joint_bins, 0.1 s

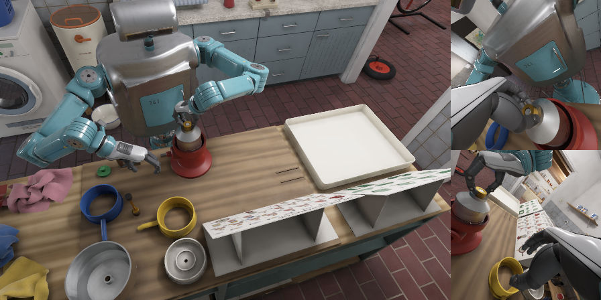R joints 72 54 -33 114 90 -79 -4, 497 -201 1055, 10 14 -99, 57 81 17, 58, tips 15 11 124, 24 83 125, 6 84 126. L joints 104 16 -74 90 129 -95 -67, 381 8 1053, 0 0 -100, 86 51 0, 22, tips 21 -28 124, 24 -65 125, 6 -66 124. Torso joints 238. Base. Camera 1018 -246 1767, -51 35 -79, 52 85 4

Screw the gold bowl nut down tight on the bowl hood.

128 128 128 128 128 128 128 155 128 128 128 128 128 128 128 128 128 128 128 128 128 128 128 128 21 131 140 133 128 122 130 128 123 130 128 128 128 128
